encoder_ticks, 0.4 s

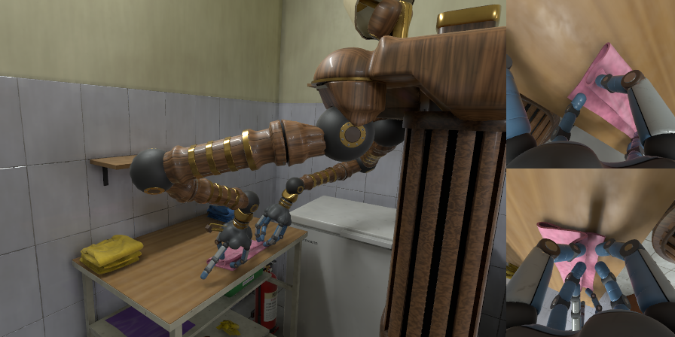R joints 71 69 -121 127 44 -54 -75, 545 -173 40, 32 34 -88, -80 60 -6, 30, tips 0 -25 179, 25 0 179, 0 24 179, -25 0 179. L joints 35 80 -123 123 38 -69 -72, 564 61 34, 38 -7 -92, 93 8 37, 30, tips 0 25 179, 146 0 158, 0 -25 179, -146 0 158. Torso joints 384. Base. Camera -132 897 592, 56 -81 -17, -82 -58 3
2857,2837,677,3492,2552,1435,1194,30,0,-25,179,25,0,179,0,24,179,-25,0,179,2449,2953,653,3445,2478,1258,1229,30,0,25,179,146,0,158,0,-25,179,-146,0,158,384,0,0,2048

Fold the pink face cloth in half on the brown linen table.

2877,2839,661,3526,2532,1424,1208,30,0,-25,178,25,0,179,0,24,179,-26,0,179,2454,2950,647,3478,2465,1235,1250,30,0,26,179,145,0,158,0,-25,179,-146,0,158,384,0,0,2048
